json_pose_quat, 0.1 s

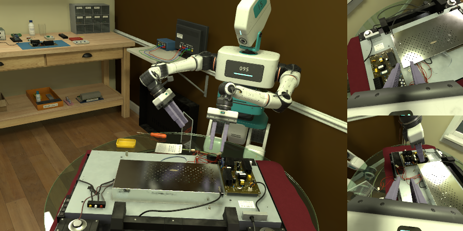R 586 -180 241, 0 71 -70, 100 0 0, 35. L 664 3 197, 49 4 -87, 11 -99 1, 35. Base. Camera 1865 216 888, -86 -30 -42, -36 93 6
{"right": {"position": [0.586, -0.180, 0.241], "rotation": [0.271, -0.652, -0.653, -0.272], "gripper": 0.035}, "left": {"position": [0.664, 0.003, 0.197], "rotation": [0.009, -0.966, -0.055, -0.252], "gripper": 0.035}, "base": [0.000, 0.000, 0.000]}

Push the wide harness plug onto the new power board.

{"right": {"position": [0.587, -0.161, 0.222], "rotation": [0.270, -0.655, -0.651, -0.273]}, "left": {"position": [0.640, 0.000, 0.189], "rotation": [0.026, -0.962, -0.130, -0.240]}}
